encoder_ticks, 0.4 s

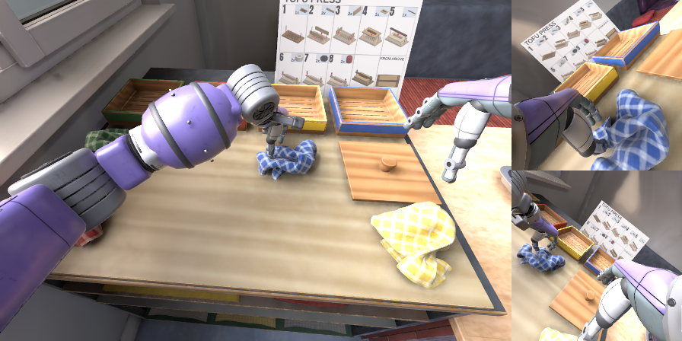R joints 28 125 3 134 76 -40 66, 457 -279 183, 0 0 -100, 100 0 0, 96, tips 15 -12 123, 21 106 124, 4 106 125, -13 107 122. L joints 96 14 -65 85 37 -74 40, 616 -48 38, 0 0 -100, -93 38 0, 34, tips 15 -22 124, 24 -72 126, 6 -71 125, -10 -40 66. Torso joints 295. Base. Head 0 50. Camera 197 0 431, 64 0 -77, 0 -100 0
2371,3473,2078,3573,2913,1592,2795,96,15,-12,123,21,106,124,4,106,125,-13,107,122,3145,2208,1304,3011,2471,1209,2503,34,15,-22,124,24,-72,126,6,-71,125,-10,-40,66,295,0,0,2048,2049,2617

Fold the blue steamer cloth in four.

2371,3473,2078,3573,2913,1592,2795,96,15,-12,123,21,106,124,4,106,125,-13,107,122,3134,2207,1300,3003,2461,1224,2502,35,15,-22,124,24,-72,125,6,-72,125,-10,-40,66,295,0,0,2048,2048,2617
